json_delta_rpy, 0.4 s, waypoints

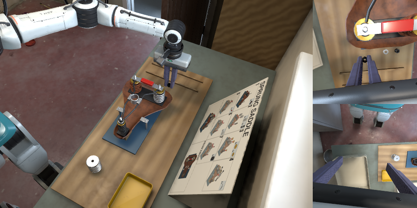R 342 -6 389, 0 0 -100, 0 100 0, 128. L 398 667 91, 0 -1 -100, -97 -24 0, 14. Base. Camera 746 100 870, -34 47 -81, 79 61 2

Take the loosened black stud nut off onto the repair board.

{"right": {"position": {"x": 0.1, "y": 0.2, "z": -0.2}}, "left": {"position": {"x": -0.1, "y": 1.1, "z": -57.7}, "rotation": {"roll": 0.2, "pitch": -0.2, "yaw": -3.0}, "grip": 0.00}, "base": {"forward": -0.2, "left": 0.0, "turn_left": 0.0}}
